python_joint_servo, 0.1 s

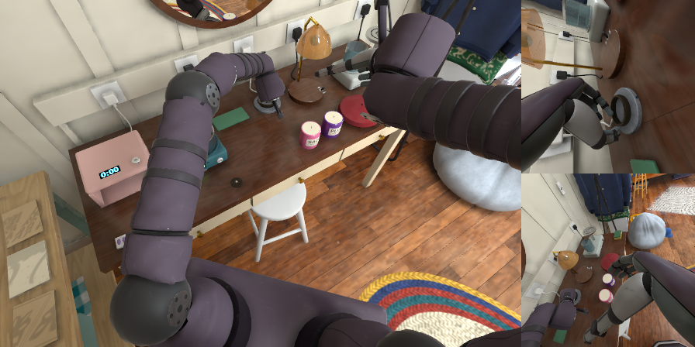R joints -39 4 -10 126 -70 31 148, 589 -33 395, 41 63 -66, 63 -72 -29, 114, tips 15 -24 137, 21 109 141, 4 109 141, -13 110 136, -28 111 118. L joints 1 65 1 57 100 -20 -165, 841 206 54, 31 53 -79, -86 50 0, 11, tips 15 -22 139, 15 -61 140, 7 -35 80, -9 -32 70, -22 -32 63. Torso joints 527. Camera 42 17 779, 53 13 -84, 24 -97 0
right.servo_j([-0.686, 0.070, -0.182, 2.203, -1.218, 0.549, 2.590])
right.gripper.move(0.114)
right.move_thumb(0.015, -0.024, 0.137)
right.move_index(0.021, 0.109, 0.141)
right.move_middle(0.004, 0.109, 0.141)
right.move_ring(-0.013, 0.110, 0.136)
right.move_little(-0.028, 0.111, 0.118)
left.servo_j([0.013, 1.128, 0.026, 0.991, 1.742, -0.356, -2.875])
left.gripper.move(0.011)
left.move_thumb(0.015, -0.022, 0.139)
left.move_index(0.015, -0.061, 0.140)
left.move_middle(0.007, -0.035, 0.080)
left.move_ring(-0.009, -0.032, 0.070)
left.move_little(-0.022, -0.032, 0.063)
torso.move(0.527)

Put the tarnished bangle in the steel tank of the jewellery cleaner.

left.servo_j([0.019, 1.168, 0.006, 0.968, 1.714, -0.331, -2.838])
left.move_index(0.015, -0.062, 0.140)
left.move_middle(0.007, -0.035, 0.079)
left.move_little(-0.022, -0.032, 0.062)
